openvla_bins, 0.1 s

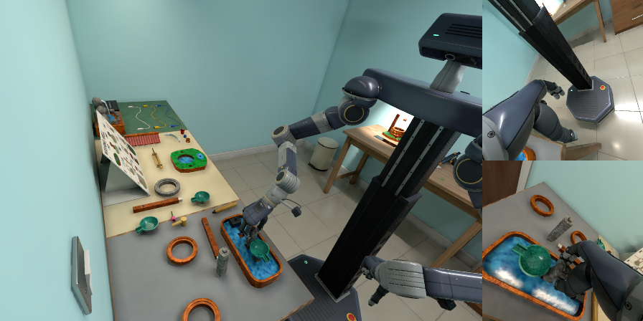R 41 270 863, -14 81 58, -86 18 -47, 28, tips 15 24 124, 24 67 125, 6 67 125, -10 42 57, -22 41 52. L 396 381 696, -13 82 55, -48 44 -76, 80, tips 15 1 124, 24 -94 126, 7 -94 126, -10 -40 66, -21 -39 59. Base. Camera 789, 14 -83 -55

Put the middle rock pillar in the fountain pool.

127 129 129 126 129 128 34 128 128 128 128 128 128 128 128 128 128 128 128 128 128 128 128 128 128 128 128 128 213 128 128 128 128 128 128 128 128 128 128 128 128 128 128 128 128 128 128
